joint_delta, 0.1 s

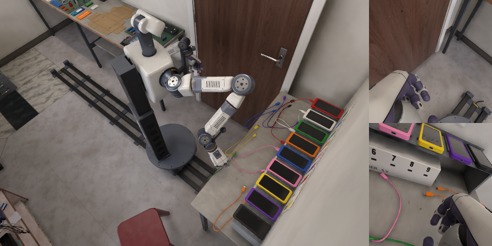R joints 111 44 115 133 -31 -68 -105, 92 -600 872, 21 -1 -98, -6 -100 0, 10, tips 17 29 106, 18 65 107, 6 43 75, -10 40 66, -22 39 59. L joints 15 27 -27 126 52 -96 54, 365 63 867, -51 -44 -74, -86 21 46, 14, tips 17 -26 106, 17 -67 108, 7 -43 74, -10 -40 66, -21 -39 60. Torso joints 690. Base. Camera -281 -982 2104, 23 50 -84, 83 -56 -10

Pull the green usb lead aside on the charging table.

R466597514475465419417501t500500500i500500500m500500500r500500500l500500499 L502500500501501497502501t500501501i500500500m500500500r500500500l501500499 T498 B500500500
